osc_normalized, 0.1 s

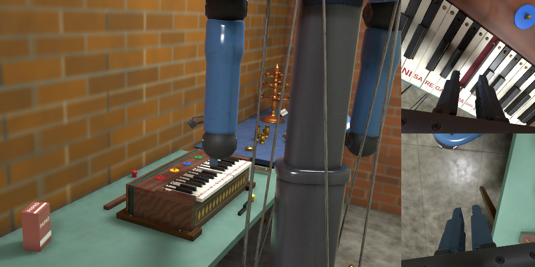R 405 -159 186, 0 0 -100, 24 97 0, 15. L 349 207 166, 2 3 -100, 99 -11 2, 26. Base. Camera -1137 321 677, 96 -4 -27, -3 -100 4

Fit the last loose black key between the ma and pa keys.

[0.000, 0.000, 0.000, 0.000, 0.000, 0.000, 0.68, -0.019, -0.047, -0.001, -0.002, -0.004, 0.111, 0.44, 0.000, 0.000, 0.000]
